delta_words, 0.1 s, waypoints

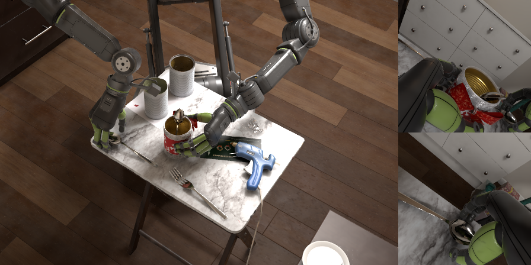R -188 1044 836, 2 100 4, -54 5 -84, 52, tips 15 14 124, 23 81 125, 6 80 126, -10 41 66, -21 39 60. L -7 1001 819, -95 30 -1, -1 0 100, 76, tips 15 -1 125, 21 -91 126, 4 -92 125, -13 -91 122, -27 -89 109. Camera 1064, 3 77 64, 100 -5 0

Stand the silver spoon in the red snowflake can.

R down 3 tipaway 0 close 1t500500500i500500500m500500500r500500500l499500500 L right 1 ccw 1 close 14t500490501i500506501m500503500r500501500l500499500
